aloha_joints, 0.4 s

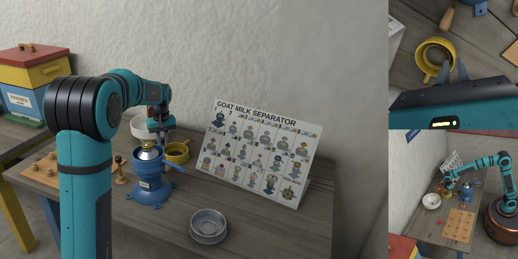R joints -16 15 100 0 65 -27, 749 195 81, 0 0 -100, -68 74 0, 18. Camera -103 -331 724, 79 35 -50, 41 -91 0
[-0.277, 0.257, 1.744, -0.004, 1.137, -0.464, 0.17]

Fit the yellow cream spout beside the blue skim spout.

[-0.278, 0.269, 1.767, -0.005, 1.101, -0.480, 0.17]
